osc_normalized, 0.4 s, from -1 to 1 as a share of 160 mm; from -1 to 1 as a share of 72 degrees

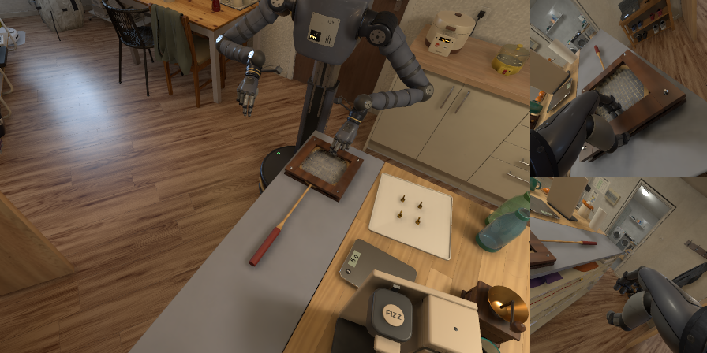R 509 -130 163, 36 10 -93, 90 24 38, 42, tips 15 18 124, 24 75 126, 6 75 126, -10 40 66, -22 39 59. L 391 247 36, 5 0 -100, -99 13 -5, 34, tips 15 -22 124, 24 -71 125, 6 -71 125, -10 -43 56, -22 -41 51. Base. Camera 1412 364 967, -59 -26 -76, -47 88 7

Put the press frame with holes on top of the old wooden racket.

[0.000, 0.000, 0.000, 0.000, 0.000, 0.000, 0.13, 0.000, 0.000, 0.000, 0.000, 0.000, 0.000, 0.000, 0.000, 0.000, 0.000, 0.000, 0.000, 0.000, 0.000, 0.000, 0.003, 0.001, -0.001, -0.002, 0.011, 0.005, 0.53, 0.008, 0.237, 0.087, 0.014, -0.130, 0.044, 0.004, -0.124, 0.059, 0.000, 0.000, 0.000, 0.000, 0.000, 0.000, 0.000, 0.000, 0.000]
